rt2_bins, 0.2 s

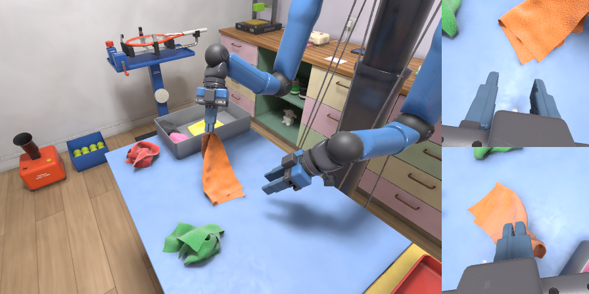R 536 -152 187, 42 39 -82, 68 -73 0, 2. L 481 73 99, 45 -54 -71, -77 -64 0, 41. Base. Camera 850 402 607, -42 -66 -62, -83 56 -3

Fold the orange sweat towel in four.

0 123 131 144 136 119 118 243 128 128 128 128 128 128 144 128 128 128
